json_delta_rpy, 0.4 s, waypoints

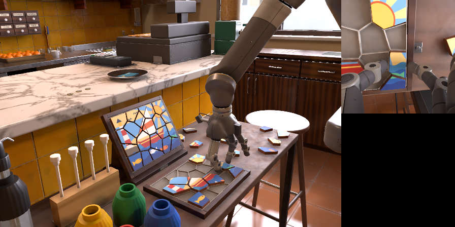R 427 266 39, -1 -9 -100, -6 -99 9, 38, tips 0 -33 176, 30 108 170, 0 29 178, -30 99 174. Base. Camera -15 1039 517, 62 -71 -33, -76 -65 -3

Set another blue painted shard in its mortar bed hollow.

{"arm": {"position": {"x": 0.0, "y": 0.2, "z": 3.8}, "grip": 0.26, "thumb": {"thumb_x": 0.0, "thumb_y": 0.1, "thumb_z": 0.0}, "index": {"index_x": 0.0, "index_y": 3.7, "index_z": -2.7}, "middle": {"middle_x": 0.0, "middle_y": 0.5, "middle_z": 0.0}, "ring": {"ring_x": 0.0, "ring_y": 5.5, "ring_z": -2.9}}}
